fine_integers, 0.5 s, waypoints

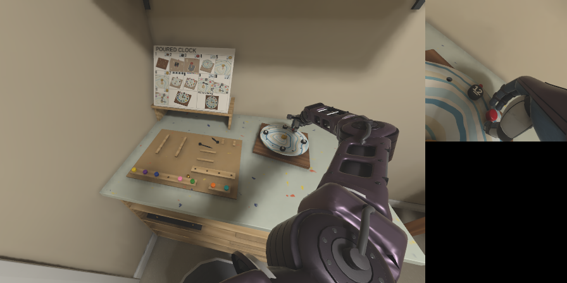R 367 -734 58, 3 -6 -100, 56 -82 7, 25, tips 11 21 104, 20 58 105, 5 59 105, -9 35 50, -18 34 45. Base. Head -34 44. Camera 118 -50 530, 60 -40 -69, -56 -83 0
36663,-73408,5832,29329,9074,179,2482,1121,2116,10370,1994,5779,10538,463,5939,10516,-862,3513,4956,-1844,3421,4500,0,0,0,-5910,7603

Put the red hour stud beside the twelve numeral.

36537,-71019,8034,28830,10636,220,2716,1287,1937,10456,1995,5890,10538,563,5838,10515,-857,3403,5426,-1836,3365,4806,62,50,-6,-5907,7602
